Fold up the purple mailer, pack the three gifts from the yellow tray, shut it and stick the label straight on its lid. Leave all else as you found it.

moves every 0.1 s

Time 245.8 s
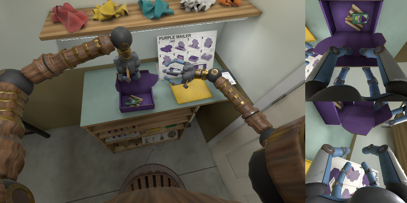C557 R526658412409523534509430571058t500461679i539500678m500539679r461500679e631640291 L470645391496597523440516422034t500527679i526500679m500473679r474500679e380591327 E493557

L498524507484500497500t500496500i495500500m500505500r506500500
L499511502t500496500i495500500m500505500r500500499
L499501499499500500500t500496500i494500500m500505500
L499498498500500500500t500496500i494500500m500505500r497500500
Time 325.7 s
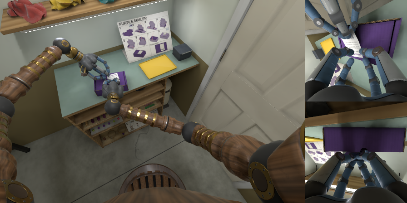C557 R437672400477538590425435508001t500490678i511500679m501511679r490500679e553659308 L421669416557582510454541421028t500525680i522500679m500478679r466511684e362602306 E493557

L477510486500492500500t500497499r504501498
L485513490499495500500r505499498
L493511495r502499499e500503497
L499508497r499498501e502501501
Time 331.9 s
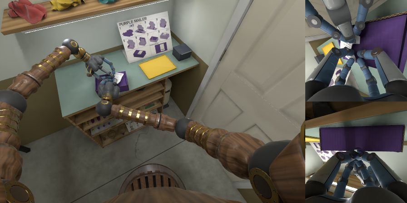C557 R435672401489537592426435517001t500490678i510501678m498511680r489499679e544656312 L430674419557582503445541427020t500518676i522500679m500478679r481498677e371603315 E493557

L502509500t500506503r495502502
R500500500500500501500t500508495i488499492m501486491r515500491 Lt500508504r494503503
R501499501499500502500t500503498i496500497m500495497r505500497 Lt500509505r493504503
R503499501499500503500t500499500i501500500m500501500r499500500 Lt500510506r492505504
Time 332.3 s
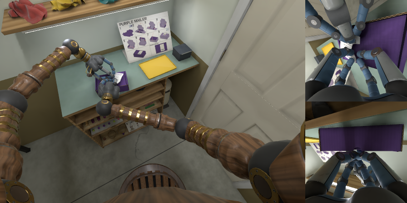C557 R435671401488538592427434518002t500490678i510501678m498512680r488499679e544656313 L430674419557582502445541427019t500517676i522500679m500478679r482497677e371604315 E493557

R504498501499500503500t500498500i501500500m500501500r499500500 Lt500511506r491505504
R503498501499500503500t500498500i502500500m500502500r498500500 L502508500t500512506
R503498501499500503500t500497500i503501500m500502499r498500499 Lt500514507r490506505
R504498501499500503500t500493500i506500500m500506499r494500499 Lt500515507r489506505
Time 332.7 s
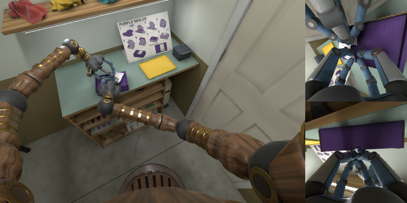C557 R436671402486539591431431519006t500488677i512500677m498514679r486499679e545657312 L430673419557582502445540427020t500517676i522500679m500478679r481498677e371603316 E493557

R504498501500500503500t500485501i512500501m501511500r490500500 Lt500516507r488507505
R503498501500500502500t500482502i514501502m501511500r489500500 Lt500516507r488506505
R503498501t500482503i516503503m502508500 Lt500517507r487506505
R503497502t500483504i517505505r496501500 Lt500517508r487506506
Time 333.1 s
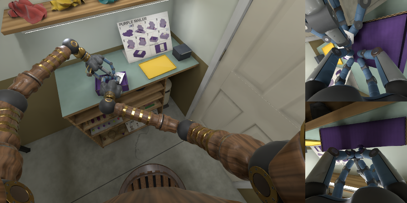C557 R437670402486538591432429519028t500477675i516493674m500525679r475499679e546657311 L430673419557582502445541427021t500519677i522500679m500478679r481500677e371603316 E493557

R503497501t500485505i518506506 Lt500518508r486506506
Rt500489504i512509505m500498499r502500499 Lt500518508r485506506
Rt500507498i492503497m500491496r508500496 Lt500519508
R501499501t500514495i483501493m500487494r513500494 Lr484505506
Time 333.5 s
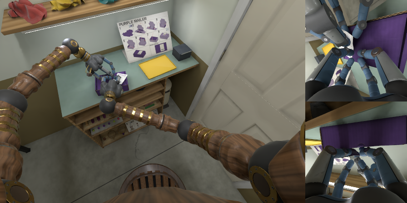C557 R437669402486538591432429519031t500470678i524500677m500521677r479500676e547657311 L430673419557582503445541427022t500520678i522500679m500478679r480501678e371603316 E493557

Rt500514495i482500493m500487494r513500494 Lt500520508
Rt500504499i495500498m500497499r503500499 Lr483504506
Rt500499501i501499501m500503502r497500502 L501510498t500521508
Rt500499501i501499501m501503502r497500502 L501505498
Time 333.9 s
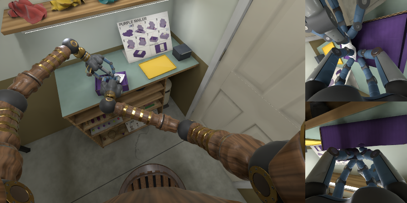C557 R437669403486538591432429519019t500477676i515500674m500516675r484500675e547657311 L430673419557582503445541427022t500520678i522500679m500478679r480501678e371603315 E493557

Rt500499501i503499502m500503502r496500502 L501500498r482504507
R501499499t500499501i503500502m500503502r497500502 L501496498
Rt500498501 L499493497r486502505
Rt500499501i501501501 L492490494500497500500t500511503r489500503e491495494
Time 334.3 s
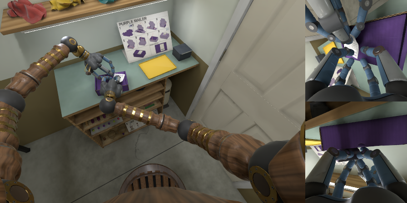C557 R437669402486538591432429519022t500476677i517499676m500518677r481500677e547657310 L429670418557582503446541427038t500536684i522500679m500478679r467503683e370602314 E493557

Ri501502501 L483488491500494500500t500504501r495500501
Rt500499501 L476490489500492500500t500493498r506498498
R501499498500500499500t500498501i502502501m500501501r499500501 L474496488500491500500t500486495r512497496
R500500499501501494500r498500501 L477504489500492500500t500487495r512497496
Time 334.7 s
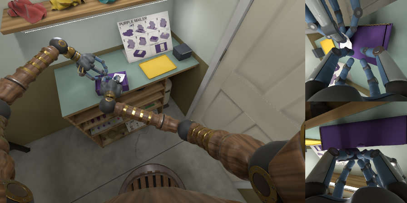C557 R438669402486539591431430519023t500476677i517500676m500519677r481500677e547657310 L419667414556582510455541420031t500528681i522500679m500478679r472501681e362602305 E493557

R499501500502503489500m500502501 L482510492500494500500t500492496r508498497
R498501500503503487500i503500502 L490510495500496500500e497504494
R499501499503503487500t500498501r499500501 L497508498
R499500499502505488500 L501506499500500500500t500499500
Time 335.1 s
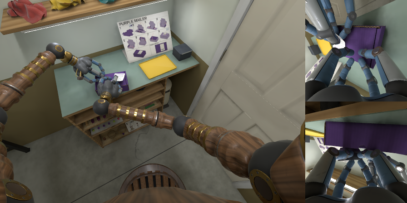C557 R437670402498536593420444520026t500475678i519501677m500521678r479500678e541654314 L415672413556582513459541418025t500523679i522500679m500478679r477500679e359604301 E493557

R499500500502507490500t500499501i507500501m500505501r495500501 L502505499
R499500501501510493500i509499502 L501505499
Rt500500501i511498503
R501501499500497501500i513498503 L501499500
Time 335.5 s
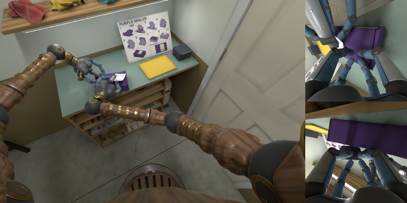C557 R437669403509535593417450527031t500474679i520501677m500525679r475500679e532649318 L415673413556582513459541418023t500520678i522500679m500478679r479499678e360605301 E493557

Ri513498504 Lt500503501r499502500
Ri513497504 Lt500503501
Ri513496504 Lt500502501
Ri513496504
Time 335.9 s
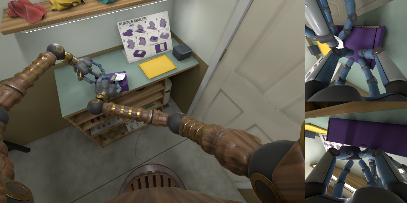C557 R437668403506535593418449524032t500474679i523502677m500525679r474500679e535650317 L415672413556582513459541418024t500522678i522500679m500478679r478500678e360605301 E493557

R500503498501501499500i513496505 L501501498
R499505499501506499500i513496505 L501504498t500502501
R498507499501510498500i513495505 L502506498t500503502
R498507499t500500499 L502506498r499501501
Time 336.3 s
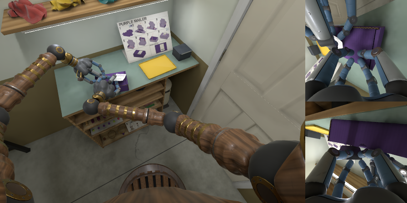C557 R436668403514535593419450531032t500474679i521499677m500525679r474500679e529648318 L414673413556582513459541418021t500519677i522500679m500478679r479498678e359606302 E493557

R499506500501503499500i516497505 Lt500506503
Ri518498505 Lt500507504
Ri519498506 Lt500508504r497503502
R501505500501500501500i520498506 Lt500509504
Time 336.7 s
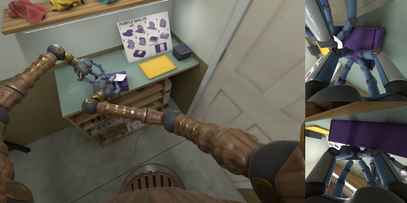C557 R436668403515535592420450532032t500474678i521499678m500525679r474500679e528647318 L414673413556582513459541418021t500518677i522500679m500478679r480498678e359606302 E493557

R501502499501500504500i521498506 Lt500510504r496504502
R500499499501500507500i521499505 Lt500510505
R500497498501499509500t500500501 Lt500510505
R500495498501498509500 L502505499t500511505r495504503
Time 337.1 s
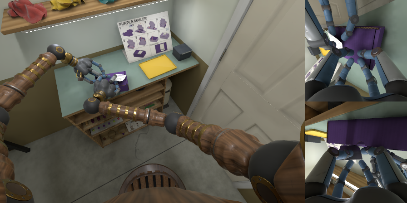C557 R436667402509537592426441531032t500474679i537499682m500525679r474500679e531649317 L414673413556582513459541418022t500519677i522500679m500478679r480499678e360605301 E493557

R500495498500495507500i507499502
R500496499500492505500i496500499 Lt500512505r494504503
R500496499501490504500i487501497 Lt500512506
R499496499501490503500i486502496 Lt500513506r493504503
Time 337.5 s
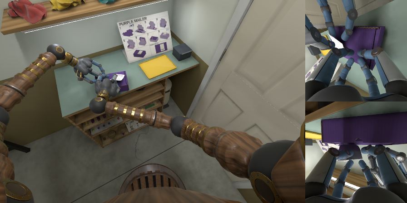C557 R435666402496537593427436522032t500474679i534499681m500525679r474500679e538653314 L414673413556582513459541418023t500520678i522500679m500478679r480500678e360605301 E493557

R498498499500490502500i490501497e517504500
R498499500500490501500t500501499 Lr493503503
R498501500500490501500 Lt500514506r492503503
R498504500500491500500
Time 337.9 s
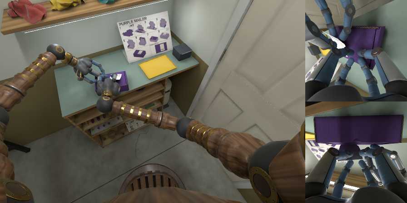C557 R433666402482537591425435512031t500475678i527500679m500525679r474500679e545655313 L414673413556582513459541418023t500520678i522500679m500478679r479500678e359605301 E493557

R499506500501494500500i499500500
R501507500t500499500 Lt500515506r492503503
R501505499500499500500 Lr491503503
hold
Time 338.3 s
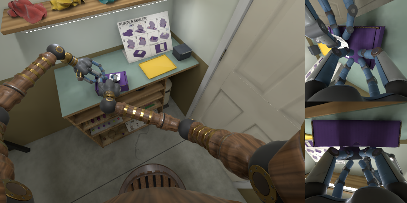C557 R433668402478537590425435508031t500474678i526500679m500525679r474500679e548657312 L414673413556582513459541418023t500521678i522500679m500478679r479501678e359605301 E493557

Lt500516505r491502503
Lt500516506
R501498500500499500500 Lr491502504
R501495499500496500500t500500501 Lr491501504
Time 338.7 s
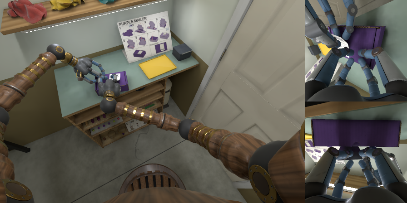C557 R432668402477537590425435507032t500474679i526500679m500525679r474500679e548657312 L414672413556582513459541418024t500521678i522500679m500478679r479501678e359605301 E493557

R502494499500493500500
R503495500500492500500
R502497500500492501500 Lr490500504
R501501500500492501500 Lr490500505
